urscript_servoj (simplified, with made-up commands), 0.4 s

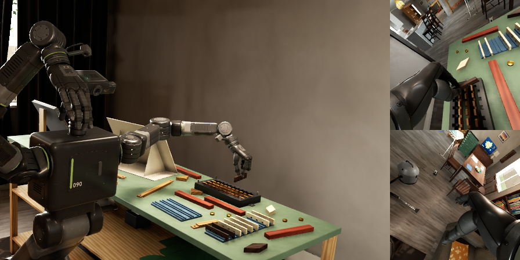R joints 136 44 -69 79 -91 115 -144, 420 -272 1363, 0 0 -100, 100 0 0, 96, tips 15 -12 123, 21 106 124, 4 106 125, -13 107 122, -28 104 102. L joints 82 119 -79 76 117 -59 -33, 219 745 997, 6 -3 -100, -97 -24 -5, 0, tips 15 -34 125, 16 -52 126, 6 -44 71, -10 -41 63, -21 -39 57. Torso joints 264. Base. Camera 1371 -877 1572, -66 73 -19, 73 68 7
right: servoj([2.3731, 0.7608, -1.2000, 1.3858, -1.5811, 2.0105, -2.5049])
right: rq_move(0)
right: set_thumb([0.015, -0.012, 0.123])
right: set_index([0.021, 0.106, 0.124])
right: set_middle([0.004, 0.106, 0.125])
right: set_ring([-0.013, 0.107, 0.122])
right: set_little([-0.028, 0.104, 0.102])
left: servoj([1.4384, 2.0699, -1.3802, 1.3257, 2.0507, -1.0217, -0.5798])
left: rq_move(255)
left: set_thumb([0.015, -0.034, 0.125])
left: set_index([0.016, -0.052, 0.126])
left: set_middle([0.006, -0.044, 0.071])
left: set_ring([-0.010, -0.041, 0.063])
left: set_little([-0.021, -0.039, 0.057])
set_torso([0.264])
set_base([0.000, 0.000, 0.0000])

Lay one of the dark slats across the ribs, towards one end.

right: servoj([2.3724, 0.7618, -1.2001, 1.3866, -1.5813, 2.0101, -2.5054])
left: servoj([1.6044, 1.9991, -1.5664, 1.0999, 2.2020, -1.1425, -1.0440])
left: set_thumb([0.015, -0.039, 0.123])
left: set_index([0.016, -0.053, 0.125])
set_base([0.000, 0.000, -0.0006])
